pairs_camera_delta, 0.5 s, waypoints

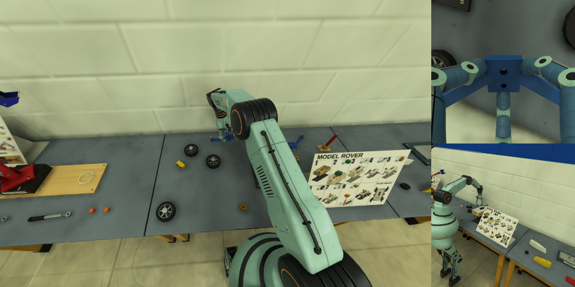R 79 -41 859, 31 71 64, -93 8 36, 43, tips 0 -29 146, 26 16 146, -25 15 146. Base. Camera 767, 0 -62 -78

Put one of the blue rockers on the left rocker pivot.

position x=+35 y=+48 z=-72 rotation rx=-20.2 ry=+5.5 rz=-31.0 grip=-15 thumb thumb_x=+0 thumb_y=+8 thumb_z=-2 index index_x=-10 index_y=-6 index_z=-4 middle middle_x=+8 middle_y=-5 middle_z=-3 | base forward=+0 left=+0 turn_left=+0.0
